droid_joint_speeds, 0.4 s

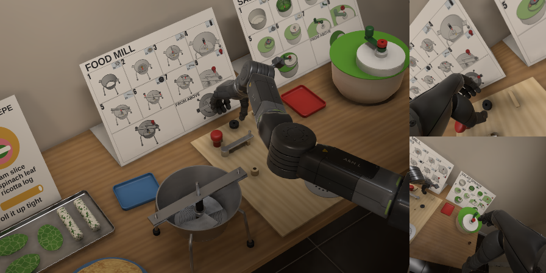R joints 138 14 -69 82 -91 111 -112, 436 -10 442, 0 0 -100, 100 0 0, 96, tips 15 -12 123, 21 106 124, 4 106 125, -13 107 122, -28 104 102. L joints 105 38 -106 56 75 -55 45, 721 359 67, 0 0 -100, -95 -32 0, 43, tips 15 -18 124, 21 -76 125, 4 -76 125, -13 -77 122, -27 -79 109. Torso joints 195. Base. Camera -566 945 1350, 67 -26 -70, -41 -91 -6

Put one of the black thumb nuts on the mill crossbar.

[0.00, 0.00, 0.00, 0.00, 0.00, 0.00, 0.00, 0.00, 0.000, 0.000, 0.000, 0.000, 0.000, 0.000, 0.000, 0.000, 0.000, 0.000, 0.000, 0.000, 0.000, 0.000, 0.000, -0.08, -0.02, -0.11, -0.02, 0.00, 0.15, 0.07, 0.60, 0.000, -0.004, 0.000, 0.000, 0.004, 0.000, 0.000, 0.003, 0.000, 0.000, 0.005, 0.000, 0.000, 0.006, 0.000, -0.001, 0.000, 0.000, 0.000]
